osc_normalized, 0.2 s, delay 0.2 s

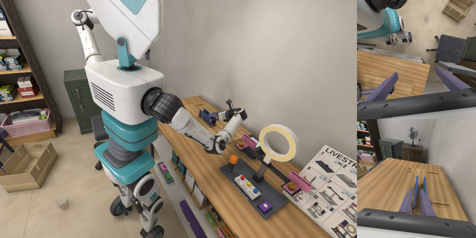R 606 -163 118, 29 82 -50, 94 -33 0, 23. L 339 282 472, 0 0 -100, 0 100 0, 128. Base. Camera -313 -591 720, 65 52 -56, 66 -75 6

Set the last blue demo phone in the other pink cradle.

[-0.003, -0.005, -0.109, -0.001, 0.001, -0.008, 0.64, 0.000, 0.000, 0.000, 0.000, 0.000, 0.000, -1.00, 0.000, 0.000, 0.000]
